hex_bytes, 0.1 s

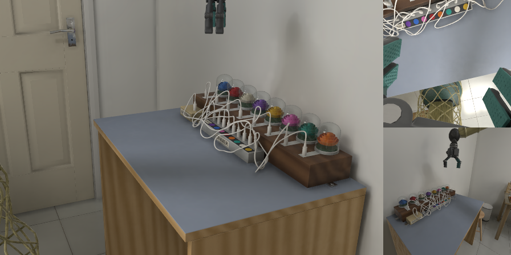R 72 203 1342, 2 100 0, -11 1 -99, 112. Base. Camera 591, 1 35 94, 100 -1 0

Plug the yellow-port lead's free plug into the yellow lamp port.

7EC8097C08027EF833002800800800
